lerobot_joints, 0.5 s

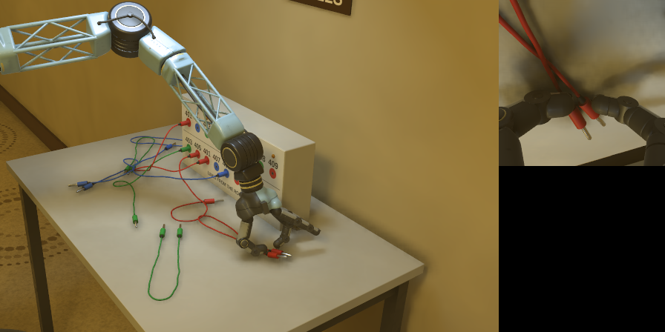R joints -4 80 -54 82 -100 -37 109, 789 -427 10, 20 -28 -94, 98 -4 22, 18, tips 0 -21 156, 30 124 157, 0 21 160, -30 125 157. Torso joints 663. Base. Camera 136 -1589 888, 40 81 -43, 90 -43 3
{"j1.pos": -4.2, "j2.pos": 80.1, "j3.pos": -53.7, "j4.pos": 82.1, "j5.pos": -99.5, "j6.pos": -37.0, "j7.pos": 109.3, "grip.pos": 12, "thumb_x.pos": 0.0, "thumb_y.pos": -20.6, "thumb_z.pos": 156.2, "index_x.pos": 30.3, "index_y.pos": 124.3, "index_z.pos": 156.7, "middle_x.pos": 0.0, "middle_y.pos": 20.9, "middle_z.pos": 159.7, "ring_x.pos": -30.3, "ring_y.pos": 124.8, "ring_z.pos": 156.8, "t1.pos": 662.7, "forward.pos": 0.0, "left.pos": 0.0, "turn_left.pos": 0.0}

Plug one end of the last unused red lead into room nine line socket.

{"j1.pos": -2.4, "j2.pos": 75.9, "j3.pos": -49.9, "j4.pos": 91.3, "j5.pos": -93.0, "j6.pos": -32.9, "j7.pos": 95.9, "grip.pos": 14, "thumb_x.pos": 0.0, "thumb_y.pos": -25.0, "thumb_z.pos": 158.8, "index_x.pos": 30.3, "index_y.pos": 124.7, "index_z.pos": 156.4, "middle_x.pos": 0.0, "middle_y.pos": 20.8, "middle_z.pos": 159.8, "ring_x.pos": -30.3, "ring_y.pos": 125.0, "ring_z.pos": 157.2, "t1.pos": 663.4, "forward.pos": 0.2, "left.pos": 0.0, "turn_left.pos": 0.0}
